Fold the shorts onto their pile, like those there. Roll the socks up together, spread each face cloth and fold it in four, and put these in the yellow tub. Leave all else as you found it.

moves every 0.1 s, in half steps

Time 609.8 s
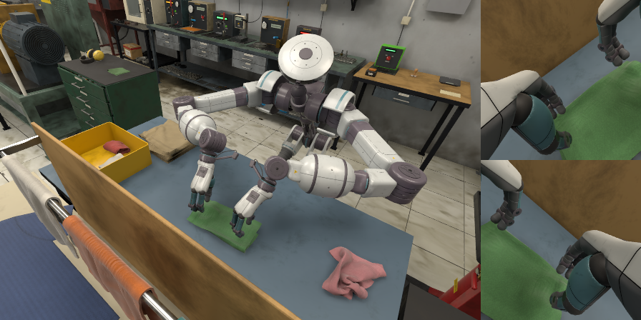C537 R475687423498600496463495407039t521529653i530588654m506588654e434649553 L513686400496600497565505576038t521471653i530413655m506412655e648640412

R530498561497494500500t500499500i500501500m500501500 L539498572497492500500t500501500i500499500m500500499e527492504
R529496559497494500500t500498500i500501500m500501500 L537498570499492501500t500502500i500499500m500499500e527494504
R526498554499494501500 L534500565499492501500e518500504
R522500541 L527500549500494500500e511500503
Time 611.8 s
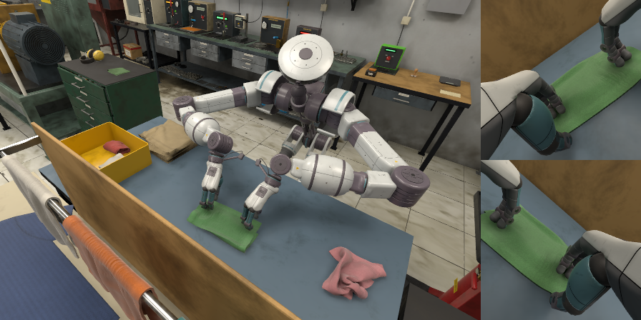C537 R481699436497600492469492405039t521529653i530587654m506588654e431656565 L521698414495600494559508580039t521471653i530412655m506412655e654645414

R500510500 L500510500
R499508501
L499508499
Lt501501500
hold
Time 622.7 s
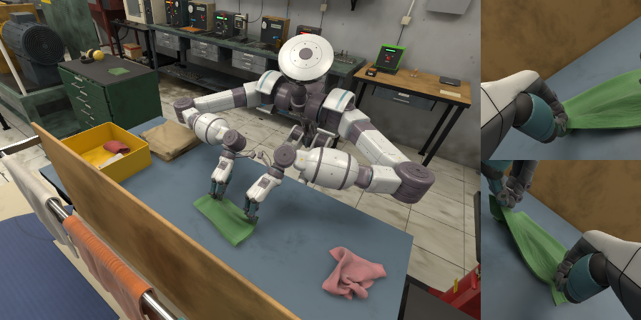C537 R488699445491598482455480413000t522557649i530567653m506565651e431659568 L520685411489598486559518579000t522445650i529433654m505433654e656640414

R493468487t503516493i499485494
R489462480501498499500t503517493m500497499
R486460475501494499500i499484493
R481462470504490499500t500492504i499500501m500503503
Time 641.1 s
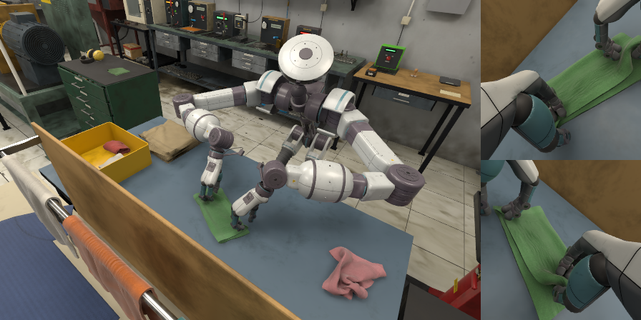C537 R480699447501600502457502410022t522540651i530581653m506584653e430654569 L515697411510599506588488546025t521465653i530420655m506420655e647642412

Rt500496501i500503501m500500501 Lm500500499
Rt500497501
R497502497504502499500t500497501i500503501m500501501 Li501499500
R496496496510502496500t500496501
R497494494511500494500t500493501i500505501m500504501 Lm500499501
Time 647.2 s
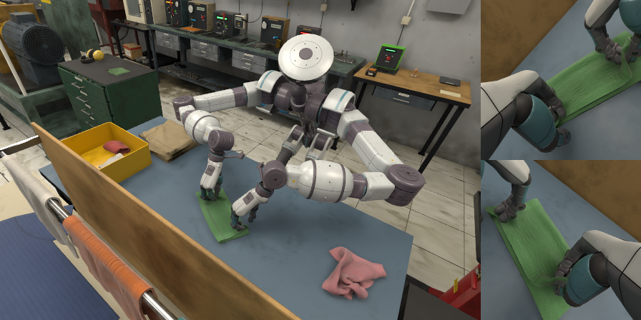C537 R483699445510598515447518417002t523550651i530571654m506572653e432652559 L515697411510599506588488546025t521465653i529419654m506419654e647642412

Li501499500
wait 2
Li500499501
R501504501499500501500t501519493i499484494m500494498
R504506507493500504500t500508497i499492497m500498499
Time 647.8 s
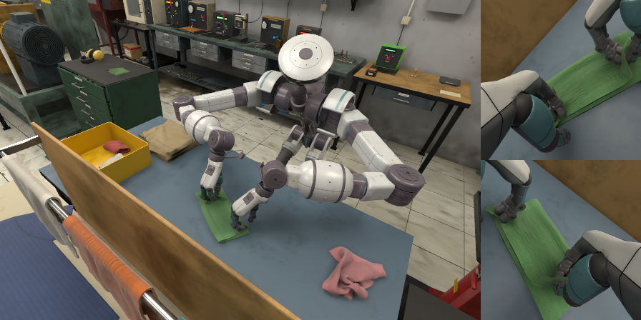C537 R483699446509599514447517417002t523549651i530571654m506573653e432652559 L515697411510599506588488546025t521465653i530420655m505420655e647643412

R507506510492500506500t499494502i500502500m500503501 Lm501499500
R506506511493500504500t499488502i500507500m500506501
R506506508496500504500t499489502i500505500m500504501
R504506507497500503500t499490501i500509501m500507501
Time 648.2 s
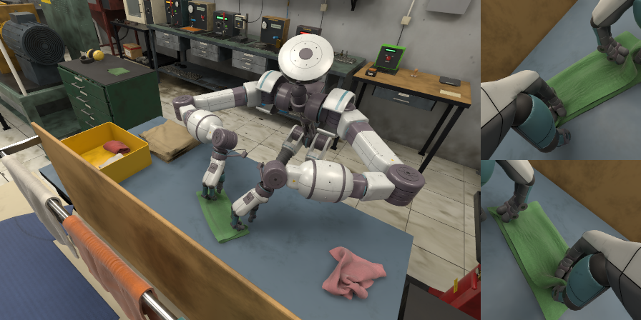C537 R484699447506599509447511416016t522540653i530575654m506576654e431653562 L515697411510599506588488546025t521465653i530420655m506419654e647643412

R504506507499500501500t500497500i500506501m499504501
R503506506499500501500t500496500i500509501m499507501e497496506
R503506506499500501500t500498500 Li500499500
R503506506t500495500i500510501m500509501
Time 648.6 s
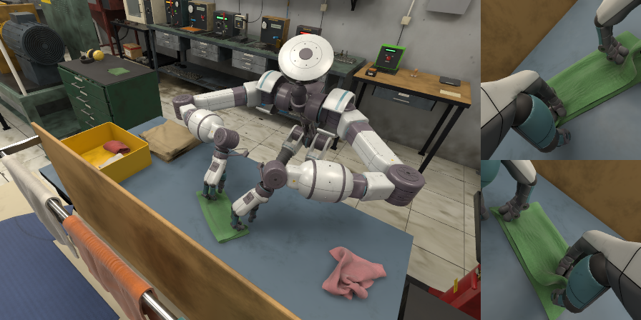C537 R485699448504600507447508416028t521534653i530583654m505583654e431652563 L515697411510599506588488546025t521465653i530419655m506419654e647643412

R503508506500500500500t500497500i500507501m500507501 Lm499499500
R503508506500500500500t500495500i500510500m500509500
R503508506500500500500t500497500i500507500m500506500
R501508504500500500500t500494500i500509500m501509501
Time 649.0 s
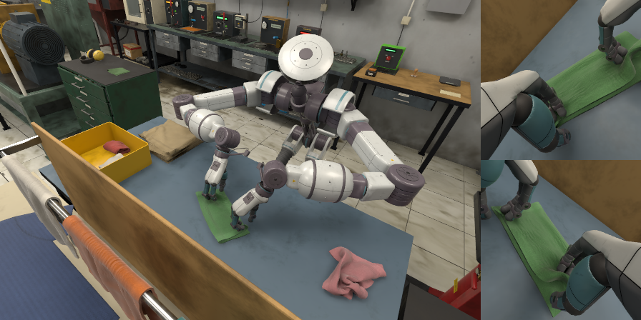C537 R485699449504600506447507416041t521529653i530590654m505590654e431653564 L515697411510599506588488546025t521465653i530419655m505419654e647643412

R501508504t500496500m501506501
R503508506500500500500t500494500i500509501m501508501
Rm500507501
R500508503m500505501 Lm501500501
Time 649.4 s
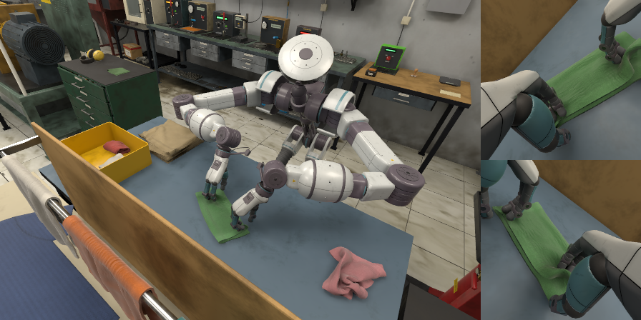C537 R486699450503600505447506416053t521523653i530597655m506597654e430653565 L515697411510599506588488546025t521465653i530419655m505419654e647643412

Ri500503500
Ri500501500m500501501
Rm499500501
R499506499i500499500 L499502499
R500494500m499499501 L499492499
R500480500t500501500i500501500m500501500 L499480499e500484500
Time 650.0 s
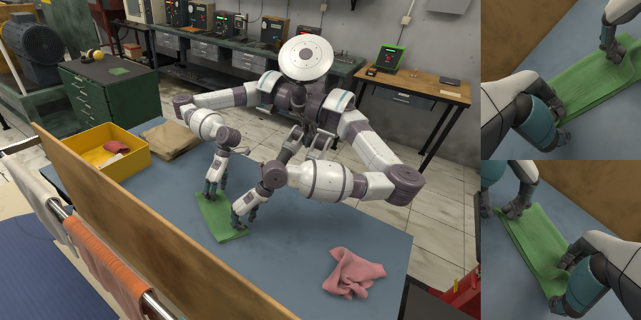C537 R486698450503600505447506416054t521523653i530597655m506596655e430653565 L515696411510599506588488546025t521465653i530419655m506420655e647642412

R500466500t501505500i500497500m500498500 L500468500
R501458499500498500500t500498500i500498500m500499499 L503462500i500501500
R508460494500490500500t500497500 L513466496i500501500m500500499
R514466486500480500500t500495500i500501500 L521472490
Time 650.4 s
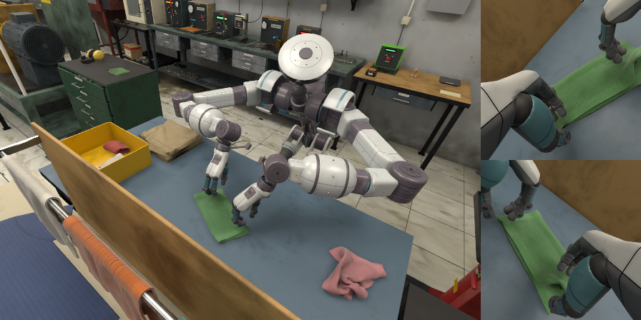C537 R487690450503600505450506413053t521522653i530595655m506595654e430649564 L516689410510599506588488546025t521465653i530420655m506419654e648639412

R518474479501470499500m500501500 L534480486
R521478476501464499500t500498500i500502500e500486492 L541486481
R522484474500460500500t500498500m500502500e500488492 L541488481
R521488476500462500500 L538490484t500501500i500499500m500499500
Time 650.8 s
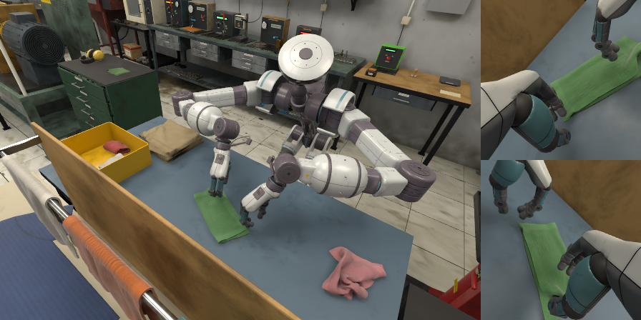C537 R491686445501600507474507404057t521519653i530597655m505597654e431647562 L524686407510599506588488546025t521465653i530420655m506419654e655638414

R517496477499464499500i500501500 L528492488
R513498479499466499500t500499500i500501500m500501500 L524496490500502500500t500502500i500498500m500498500
R508502477499468499500i500501500 L520498491499504501500i500498500e523494505
R508502477497470497500t500498500i500501500m500501500 L521498493499506501500t500502500i500498500m500498500
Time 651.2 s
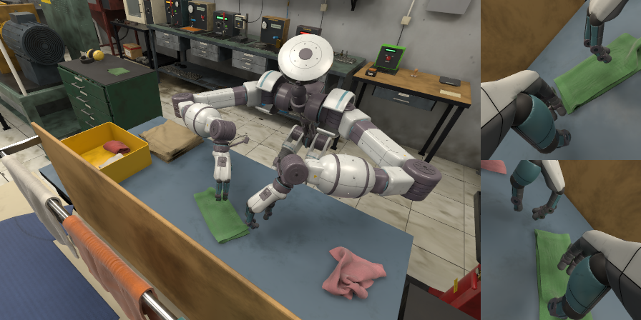C537 R493686440500600507497507400059t521518653i530598655m505598654e431647559 L528685405510599505589489544029t521467653i530417655m506417654e661638415

R507502476496470499500i500501500e503504494 L521498493499508504500i500498500m500498500
R505500474496468499500i500501500m500501500 L518496493497508506500t501502500
R503500475496468499500i500501500 L518498493497510506500t501502500i500498500m500498500
R501504473494470497500i500501500m500501500 L515498493499512507500
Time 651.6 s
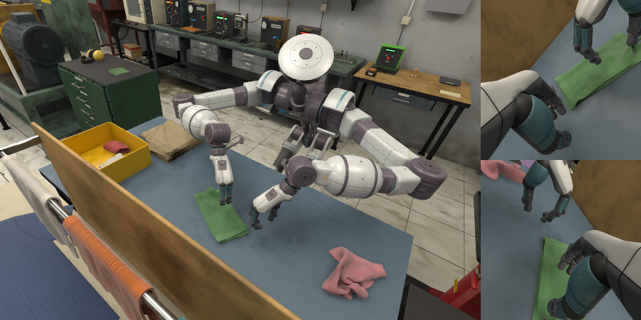C537 R495686435499600504519504402061t521517653i530599655m505599654e432649557 L532684403507600503592493538033t522469653i530415655m506415654e666638417

R500504472493470499500i500501500 L514500494499514507500t500502500i500497500m500498500
R497504472493470499500t500499500i500501500m500501500 L513500496497514509500i500498500
R497504475494472497500 L510500499499514507500t500502500i500498500m500498500
R496504479496476499500 L507500499499512507500t500502500
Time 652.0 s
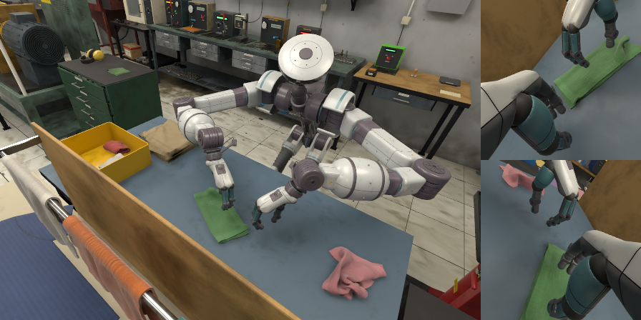C537 R494687430500600500538500408063t521517653i530600655m505600654e433651555 L534684402502600501596498529038t521471653i530413655m506413654e671639418

R496504484496482499500e503504491 L504500499499508504500i500499500
R497502489497488500500 L503502500500506503500m500499500
R499502496499494499500
hold
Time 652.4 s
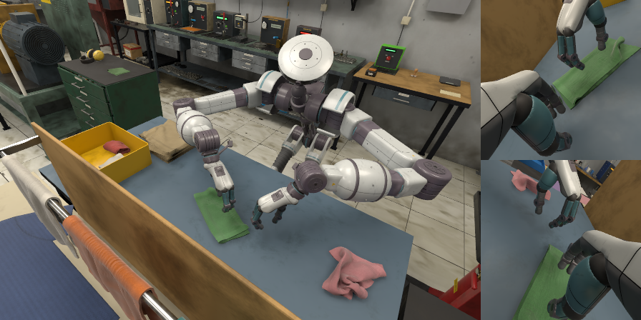C537 R494687428501600499545498411063t521516653i530600655m505600654e434652553 L535684402500600501597500526039t521472653i530412655m506412654e673640419

L500500500
hold
hold
R500512500
R497524500
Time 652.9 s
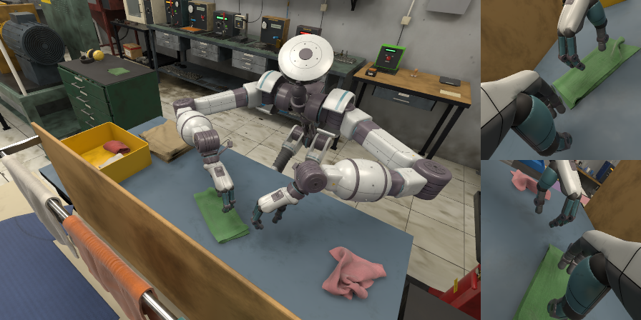C537 R494689428501600499545498411063t521516653i530600655m505600654e434653554 L535684402500600501597500526040t521472653i530412655m506412654e673640419

R496538501
R496542501
R499544501
R500536500
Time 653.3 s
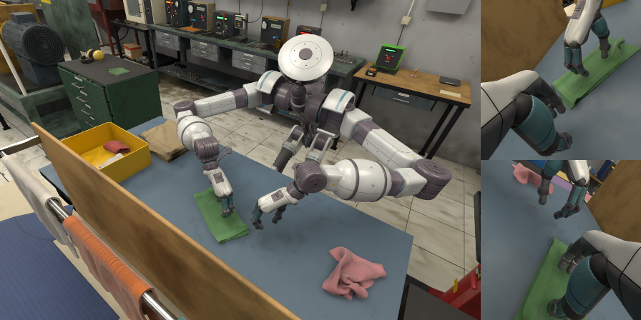C537 R493696428501600499545498411063t521516653i530600655m505600654e434657555 L534684402500600501597500526040t521472653i530412655m506412654e673640419

R499526499
R500518500e500502503
R500510500
R500508500t501499500
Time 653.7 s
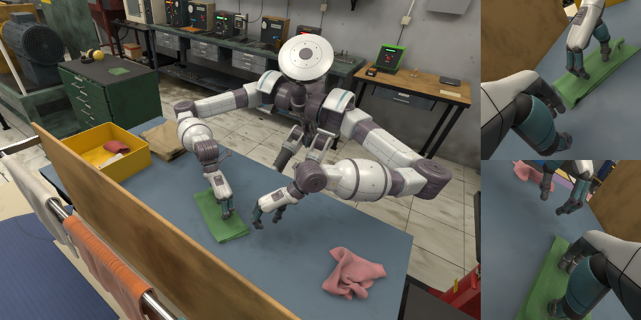C537 R493699428501600498545498411063t521516653i530600655m505600654e434658555 L535684402500600501597500526040t521472653i530412655m506412654e673640419

hold
Rm501500500
Ri500501500
Rt501499501
Rm500501501
Rt500501500i500499500
Rt500506500i500496500m500498500
R500510500t501513498i500492499m500496499
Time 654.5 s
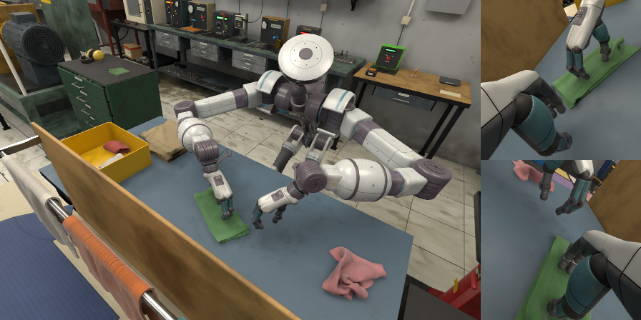C537 R493699428501600499545498411062t521517653i530599655m506600655e434658555 L535684402500600501597500526040t521472653i530412655m506412654e673640419

Rt502521497i500487498m500493498
Rt502525496i500484498m500491499
Rt501515498m500492500
Rt500506499m500494500
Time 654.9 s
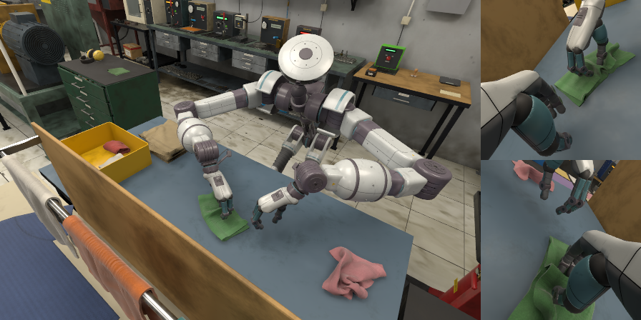C537 R493700428501600498545498411025t523541650i530583653m506590653e434658555 L535684402500600501597500526040t521472653i530412655m506412654e673640419

Rt500499501i500498500m500495500
Rt500497501m500497500
R499506501500500500500t499492502i500503501m500500501
Rt499489502i500506501m500502501
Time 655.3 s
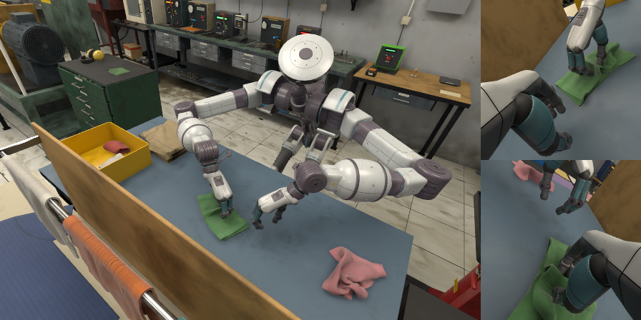C537 R493700428501600498545498411027t522538651i530583653m506587653e434658555 L535684402500600501597500526040t521472653i530412655m506412654e673640419

Rt499488502i500506502
Rt499492502i500504502m500500501
R500508500500500500500t500494502m500499501
Rt500499501i500499500m500498501
Rt501503500i500498500m500499500
